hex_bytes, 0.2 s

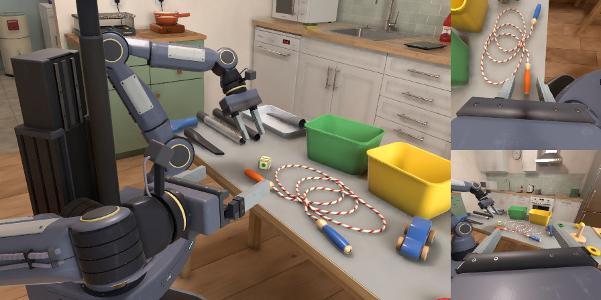R 12 296 525, 60 7 80, 80 -14 -59, 110. L 89 427 1036, 39 80 -45, -82 9 -56, 46. Base. Camera 573, 1 42 91, 100 -2 0

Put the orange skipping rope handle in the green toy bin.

7FE8027FC80080080000076582E9467D364B7A5960800800800
